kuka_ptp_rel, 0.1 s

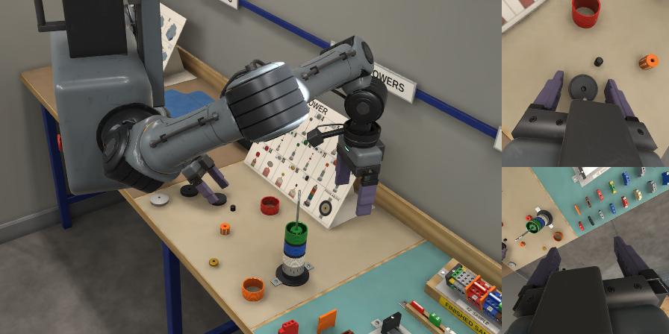R joints -34 137 45 112 -75 34 147, 446 -295 428, 0 0 -100, 0 -100 0, 94. L joints 54 80 -125 118 19 -13 55, 318 302 37, 55 -40 -73, -59 -81 0, 72. Torso joints 518. Base. Camera -47 -1212 1160, 24 80 -55, 96 -28 3

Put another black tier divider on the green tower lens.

L: PTP_REL {A1 -0.42, A2 -0.50, A3 -0.07, A4 -0.52, A5 0.52, A6 0.06, A7 0.00}
